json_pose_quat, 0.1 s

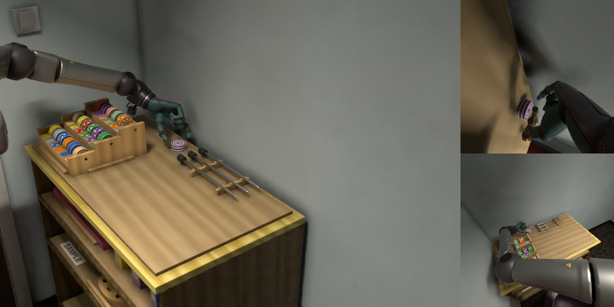R 678 84 52, -18 -80 -57, 98 -17 -7, 42, tips 15 8 124, 15 86 126, 6 43 75, -10 40 66, -22 39 60. Base. Camera -114 -1224 784, 54 70 -46, 79 -61 0
{"arm": {"position": [0.678, 0.084, 0.052], "rotation": [0.273, 0.668, 0.582, -0.374], "gripper": 0.042, "thumb": [0.015, 0.008, 0.124], "index": [0.015, 0.086, 0.126], "middle": [0.006, 0.043, 0.075], "ring": [-0.010, 0.040, 0.066], "little": [-0.022, 0.039, 0.060]}, "base": [0.000, 0.000, 0.000]}

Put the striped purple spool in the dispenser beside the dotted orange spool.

{"arm": {"position": [0.679, 0.083, 0.030], "gripper": 0.038, "thumb": [0.015, 0.011, 0.124], "index": [0.015, 0.084, 0.126], "middle": [0.007, 0.043, 0.075], "little": [-0.021, 0.039, 0.060]}}
